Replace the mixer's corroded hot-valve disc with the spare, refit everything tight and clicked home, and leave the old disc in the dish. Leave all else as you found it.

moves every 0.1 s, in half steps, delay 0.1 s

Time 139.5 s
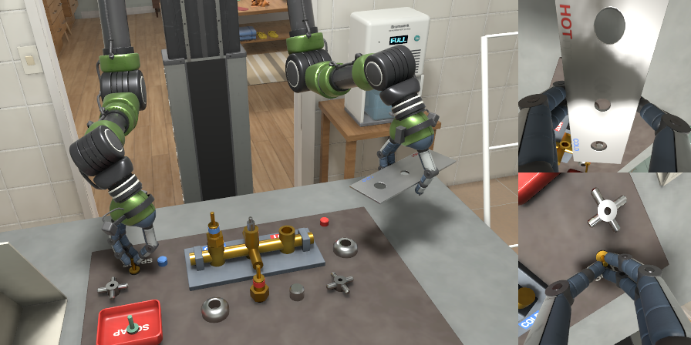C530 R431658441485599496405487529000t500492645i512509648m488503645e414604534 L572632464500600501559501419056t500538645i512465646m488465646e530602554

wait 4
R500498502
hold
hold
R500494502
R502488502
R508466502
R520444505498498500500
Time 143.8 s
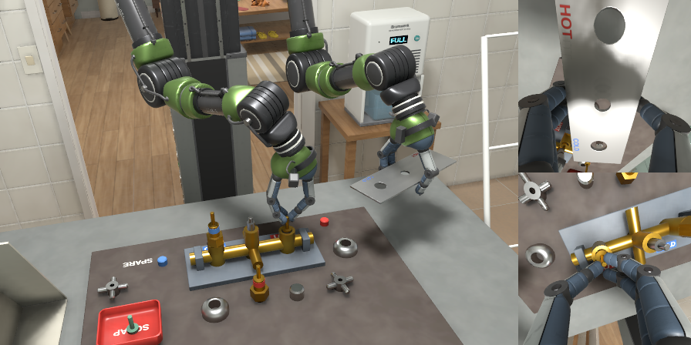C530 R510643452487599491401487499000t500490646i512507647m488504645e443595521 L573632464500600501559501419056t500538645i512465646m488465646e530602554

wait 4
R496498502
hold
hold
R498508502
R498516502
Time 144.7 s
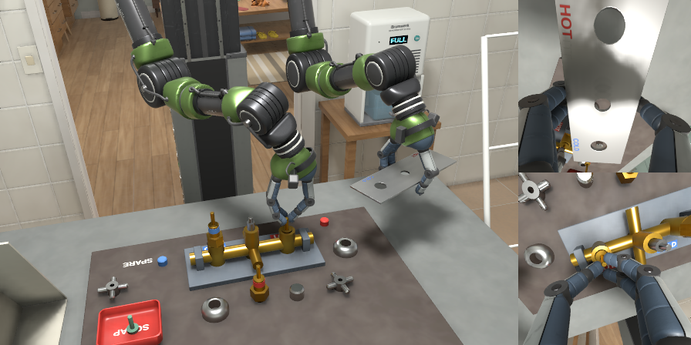C530 R510644452487599491401487499000t500490646i512507647m488504645e442595521 L573632464500600501559501419056t500538645i512465646m488465646e530602554

R498518502
R498514502
hold
hold
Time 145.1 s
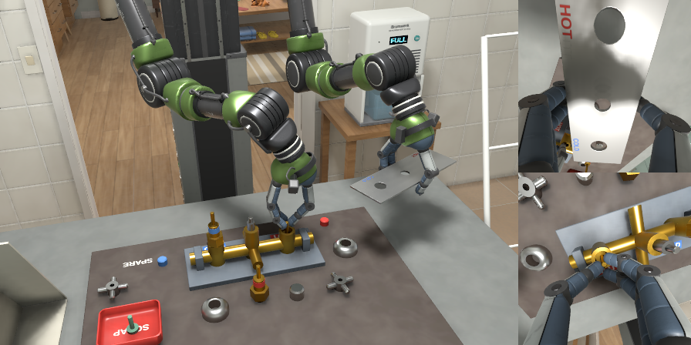C530 R510647452487599491401487499000t500490646i512507647m488504645e442595521 L573632464500600501559501419056t500538645i512465646m488465646e530602554

R496500502
hold
hold
Rt500502500i500497499
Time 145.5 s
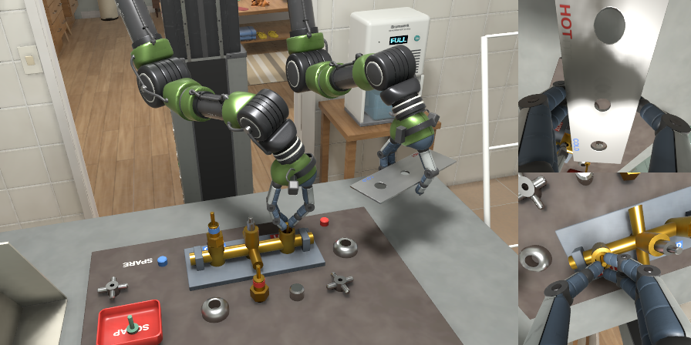C530 R510647452487599491401487499000t500490645i512507647m488504645e442595521 L573632464500600501559501419056t500538645i512465646m488465646e530602554

Rt500501500i500499500
Rt500498500i500502500m500502500
Rt500497500i500503500m500503500
Rt500495499i500504499m500505500
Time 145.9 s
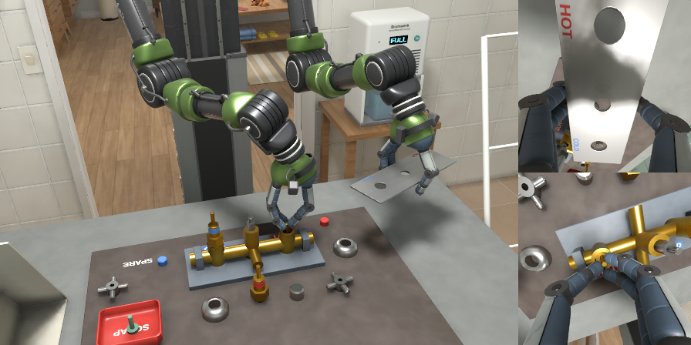C530 R510647452487599491401487499000t500490646i512508648m488504645e442595521 L573632464500600501559501419056t500538645i512465646m488465646e530602554

Rt500492500i500510500m500509501
Ri500509499m500510501
R498498502t500496500i500506499m500508501
Rm500505501
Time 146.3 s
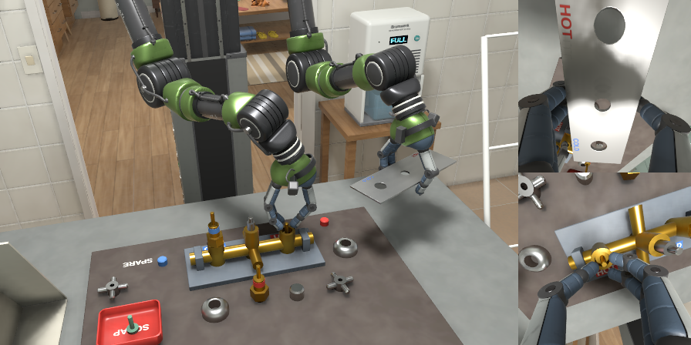C530 R510647452487599491401487499012t500484645i512514647m488511646e442595522 L573632464500600501559501419056t500538645i512465646m488465646e530602554

hold
R498492502t500492500i500508500m500509500
R498480502t500486500i500514500m500515500
R496464498500502498500
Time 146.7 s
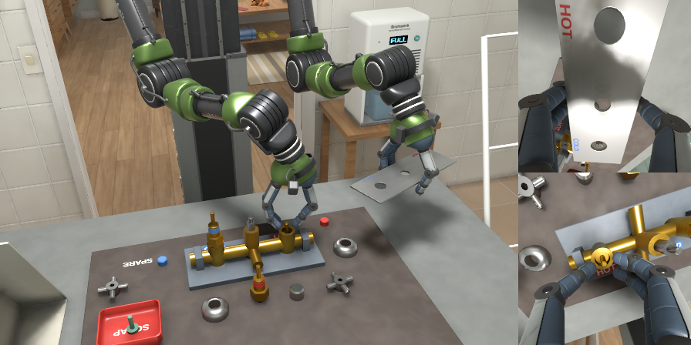C530 R510647452487599491401487499026t500478645i512521646m488520647e442595522 L573632464500600501559501419056t500538645i512465646m488465646e530602554

R492452490500506498500i500508500
R483454469502516496500
R472464441502528494500
R459480414504540492500
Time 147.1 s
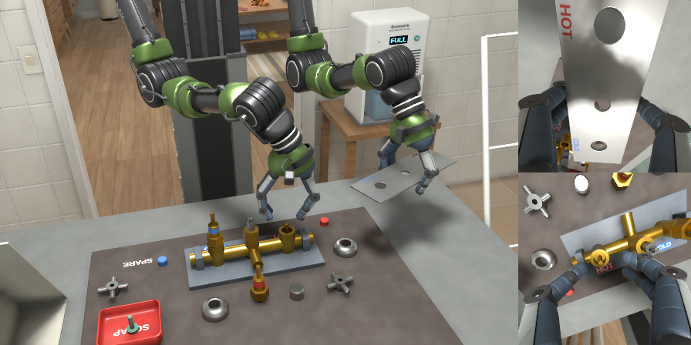C530 R509639449488599492401488504047t500467645i512531646m488532647e442594520 L573632464500600501559501419056t500538645i512465646m488465646e530602554

R450492396504548490500
R448502390506552490500
R448506392506552490500
R456508406504544492500
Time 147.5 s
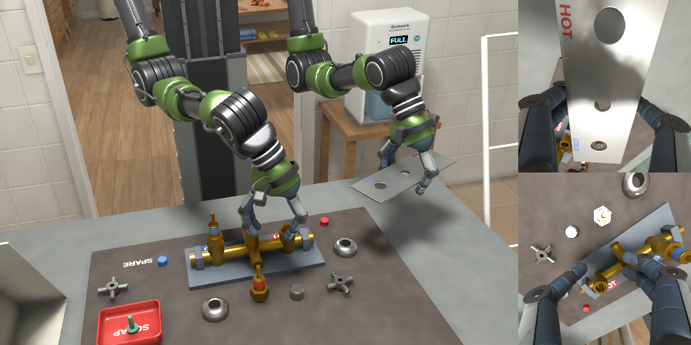C530 R501639431492600499406493532047t500467645i512532646m488532647e442590511 L573632464500600501559501419056t500538645i512465646m488465646e530602554

R465506429502534494500
R476504455500522498500
hold
R494498496500504500500
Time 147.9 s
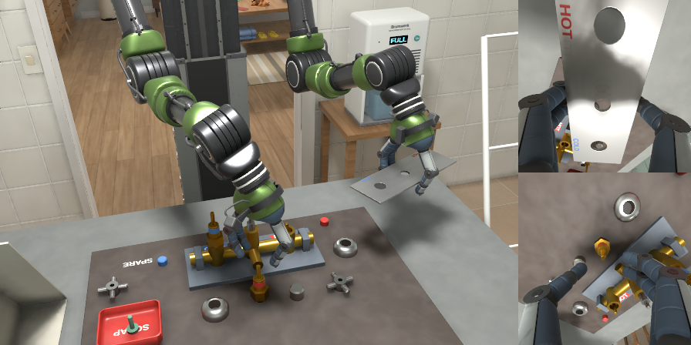C530 R496640419495600503413495550047t500467645i512532646m488532647e441584502 L573632464500600501559501419056t500538645i512465646m488465646e530603554

hold
hold
hold
R500530502
R500560504498498500500
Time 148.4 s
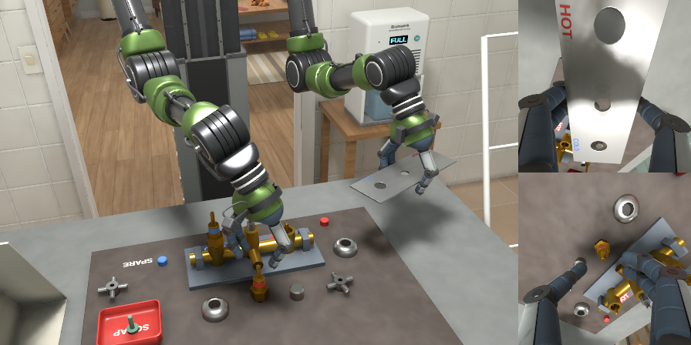C530 R495640418495600503414495551047t500467645i512532646m488532647e441584502 L573632464500600501559501419056t500538645i512465646m488465646e530603554

R500576504
R498572504
R498564502
R498556502
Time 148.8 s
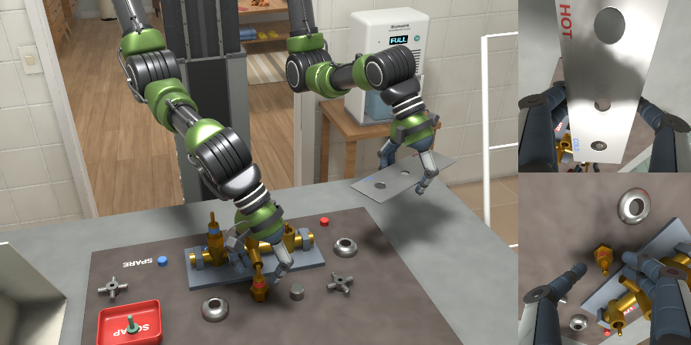C530 R496651418495600503414495550047t500467645i512532646m488532647e442583501 L573632464500600501559501419056t500538645i512465646m488465646e530603554

R498544502
R496532504
R498516502
R498506502
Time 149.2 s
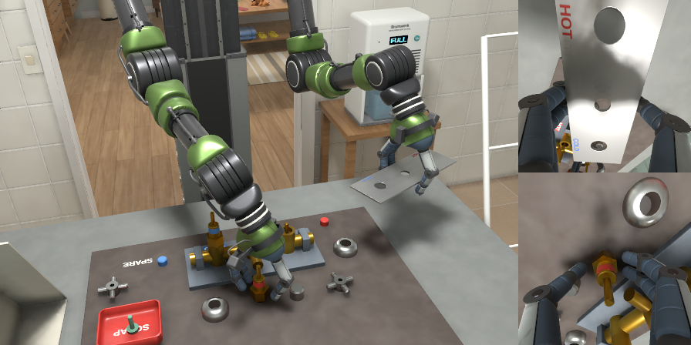C530 R496660418495600502414495550047t500467645i512532646m488532647e443582500 L573632464500600501559501419056t500538645i512465646m488465646e530603554

hold
R498498504t500504500i500496500m500496500
Rt500512500i500488500m500488500
Rt500512500m500488500
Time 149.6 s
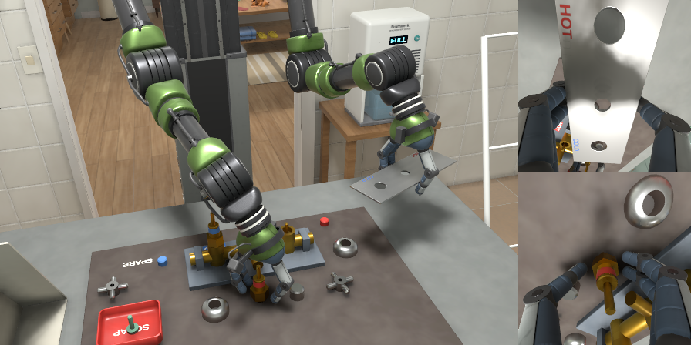C530 R496661418495600502414495550046t500468645i512531646m488531647e443581499 L573632464500600501559501419056t500538645i512465646m488465646e530603554

Rt500502500i500499500m500499500
Rt500506498i500496499m500495499
Rt500509497i500492498m500493498
Rt500513496i500489497m500489497
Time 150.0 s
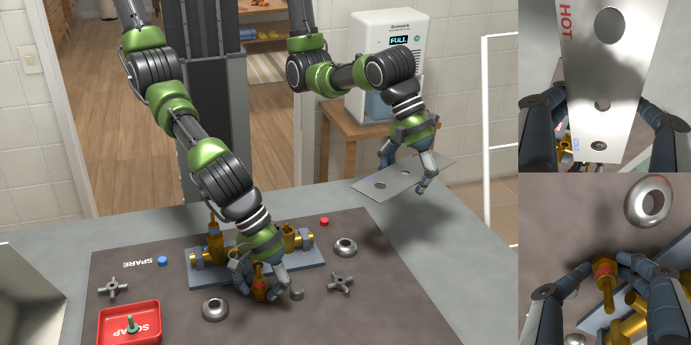C530 R496661418495600502414495550030t500476645i512524646m488524647e443581499 L573632464500600501559501419056t500538645i512465646m488465646e530603554

hold
hold
R498492502
R498486502500498500500m500493498
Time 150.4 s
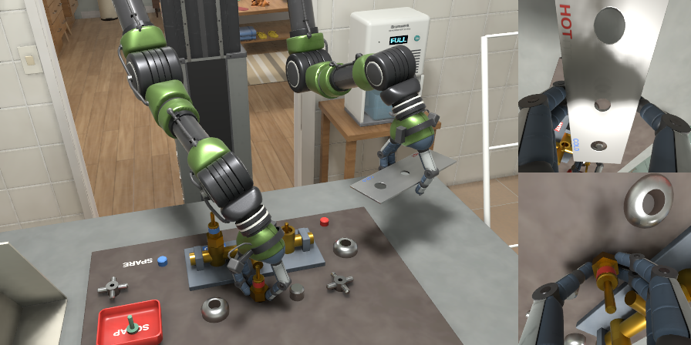C530 R496662418495600502414495550025t500479645i512522646m488520646e443581499 L573632464500600501559501419056t500538645i512465646m488465646e530603554

R500470506500492498500
R501454514500484498500
R507446524500468498500
R511450534500454500500
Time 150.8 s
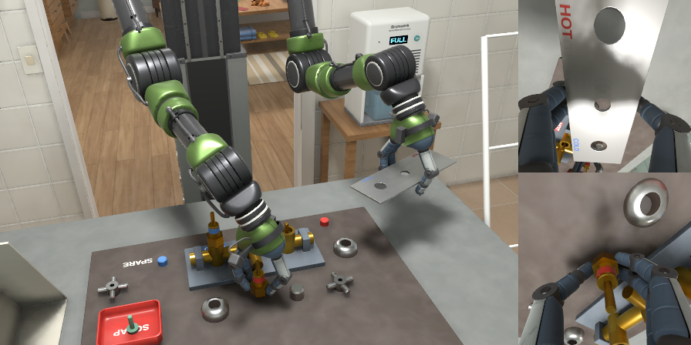C530 R496659419496600502412495548025t500479645i512522646m488520646e442583501 L573632464500600501559501419056t500538645i512465646m488465646e530603554

R514456541500442498500
R516460545500436498500
R516464547500434498500
R518464545502434498500
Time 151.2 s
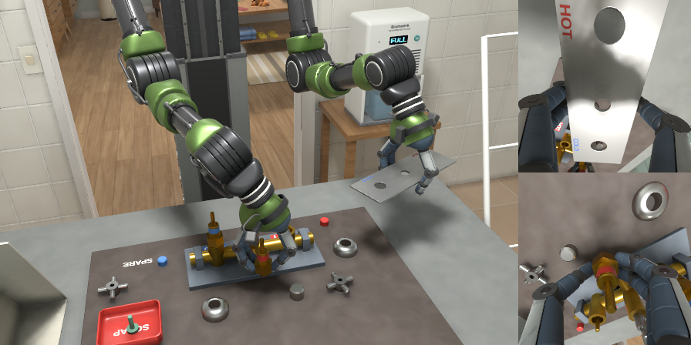C530 R499650425496600500401496517025t500479645i512522646m488520646e441585503 L573632464500600501559501419056t500538645i512465646m488465646e530603554

R518466545502434500500
R518466545500436500500
R516468547500436500500
R516468547500436500500
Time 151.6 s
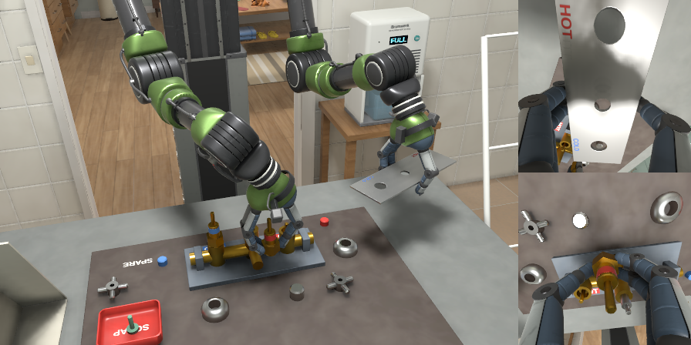C530 R502644433497600498403496476025t500479645i512522646m488520646e442585504 L573632464500600501559501419056t500538645i512465646m488465646e530602554

R516468547500434500500
R518470547500434500500
R518470549500434502500
R518474549500436502500
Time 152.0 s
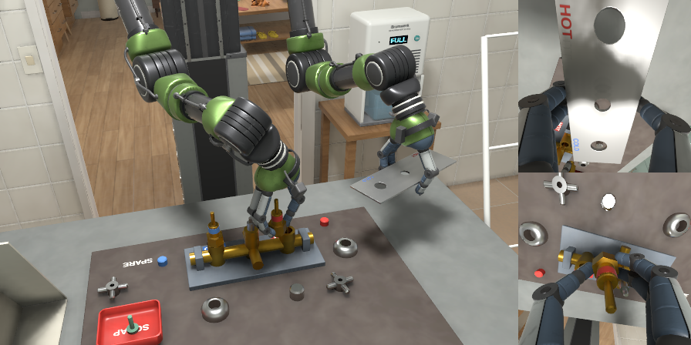C530 R506639441498600496420496440025t500479645i512522646m488520646e445584505 L573632464500600501559501419056t500538645i512465646m488465646e530603554

R518484549500438502500
R516496543500442502500
R511510530500454502500
R503520518500466502500
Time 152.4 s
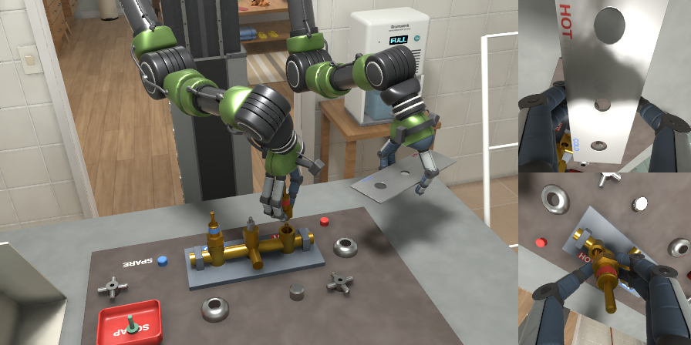C530 R509636449498600495449495414025t500479645i512522646m488520646e449583506 L573632464500600501559501419056t500538645i512465646m488465646e530603554

R500518510
R498510504502492500500
hold
hold
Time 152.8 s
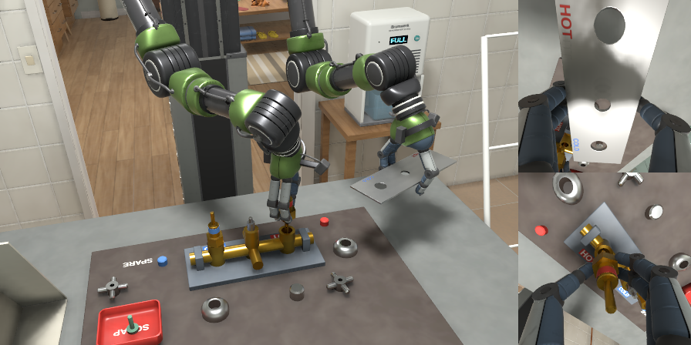C530 R510639451498600495462495408025t500479645i512522646m488520646e451582506 L573632464500600501559501419056t500538645i512465646m488465646e530602554

hold
R496502502
R496508502
R496510502
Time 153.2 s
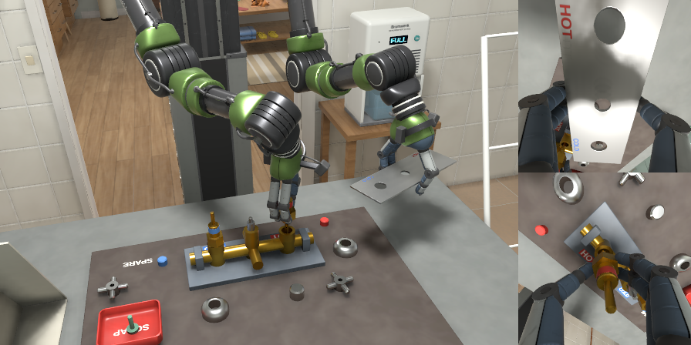C530 R510640451498600496462495407025t500479645i512522646m488520646e451582505 L573632464500600501559501419056t500538645i512465646m488465646e530602554

R496508502
R498506502498500500500
R498506502
hold
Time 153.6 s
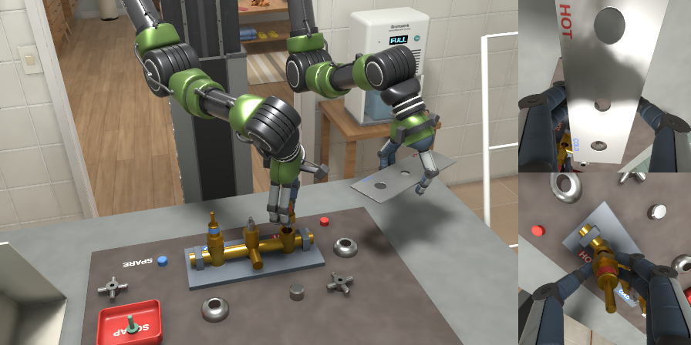C530 R510642451498600495462495408025t500479645i512522646m488520646e451582505 L573632464500600501559501419056t500538645i512465646m488465646e530603554

hold
hold
R496506504
R496514504
R496520504
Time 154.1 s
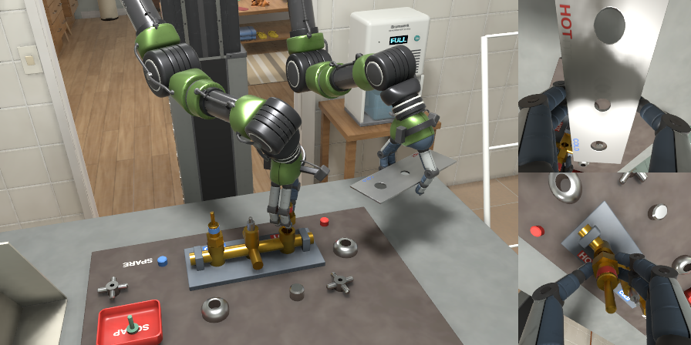C530 R510643451498600495462495408025t500479645i512522646m488520646e451582506 L573632464500600501559501419056t500538645i512465646m488465646e530602554

R496518504
R496514502
R498508502
R498504502
